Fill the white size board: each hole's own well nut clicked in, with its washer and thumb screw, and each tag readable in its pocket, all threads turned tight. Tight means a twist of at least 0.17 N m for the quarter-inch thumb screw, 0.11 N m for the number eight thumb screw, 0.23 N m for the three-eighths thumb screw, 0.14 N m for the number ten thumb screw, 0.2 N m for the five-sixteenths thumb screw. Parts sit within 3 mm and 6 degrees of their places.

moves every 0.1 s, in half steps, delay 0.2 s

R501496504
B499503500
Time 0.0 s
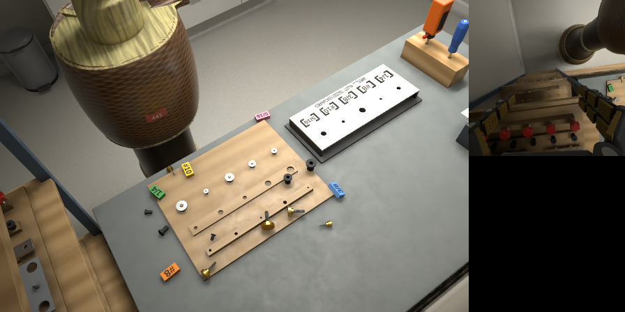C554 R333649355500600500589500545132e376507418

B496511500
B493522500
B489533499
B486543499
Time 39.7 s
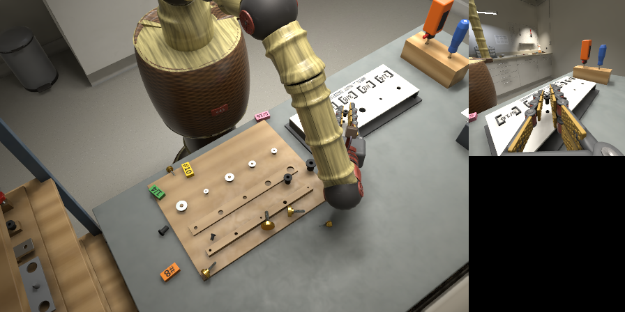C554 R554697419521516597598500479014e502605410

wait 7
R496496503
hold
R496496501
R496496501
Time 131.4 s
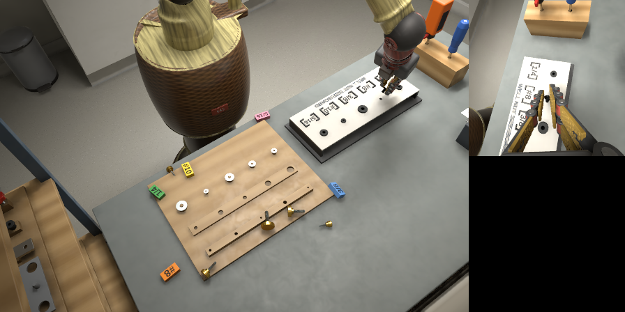C554 R587696443518591538573513433012e510560457

R493492495532486472500
R491494493532488472500
R491494495532490472500
R489496496531490470500
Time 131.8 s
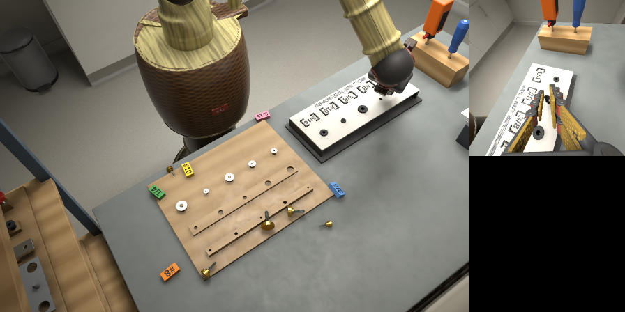C554 R587695441528576559582513444012e509567447

R491494495531490470500
R491498495530492473500
R493500495526494475500
R491506497521494478500
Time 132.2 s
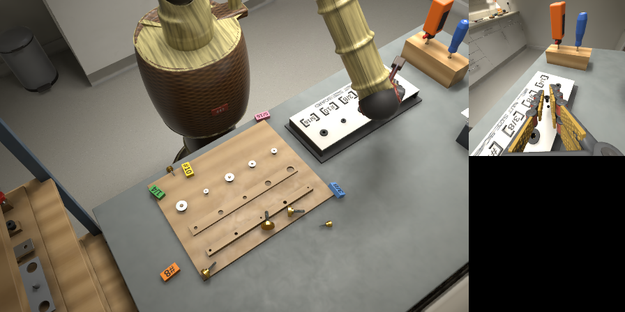C554 R585694440536555576588508453012e509577436

R492510499517496483500
R494512501512498488500
R496512501507498493500
R498510500
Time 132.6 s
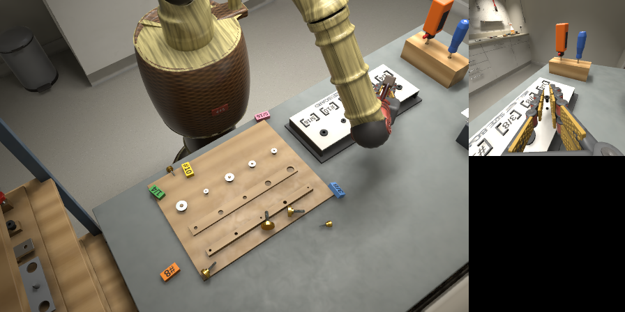C554 R584696439539537584590501457012e510588429

R496508503
hold
hold
hold
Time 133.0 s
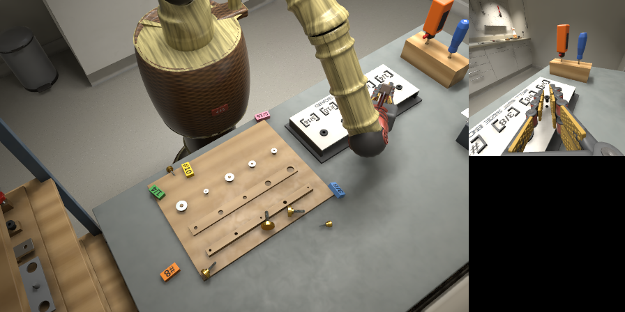C554 R584699439539533586591500458012e511593427

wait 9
R496502501
R496508501
R496514501
R498514500502502498500
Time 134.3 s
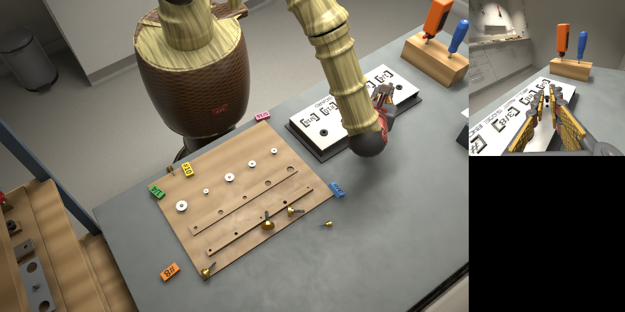C554 R584699439540533586591500458012e511593427

R498508500
R496502501500500500500
hold
hold
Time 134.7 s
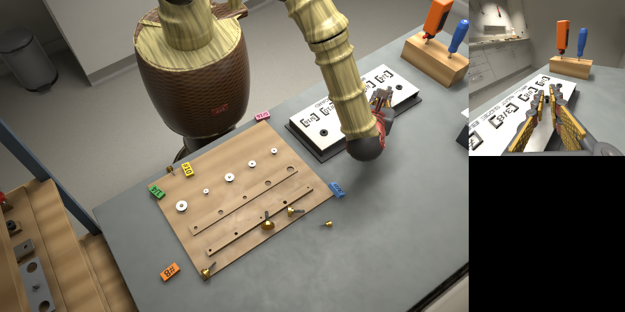C554 R584702439540532586591500457012e512596426

hold
R498498500500500500507
hold
hold
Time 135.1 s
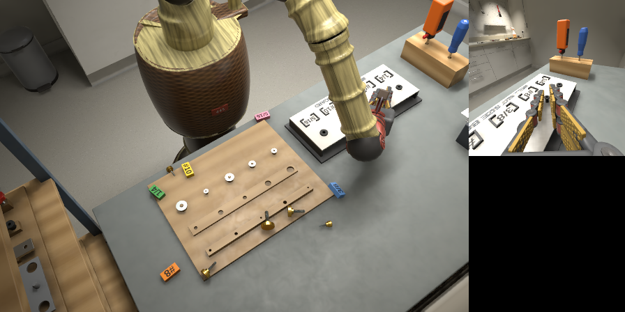C554 R584702439540533586591500458012e512596426

hold
hold
hold
hold
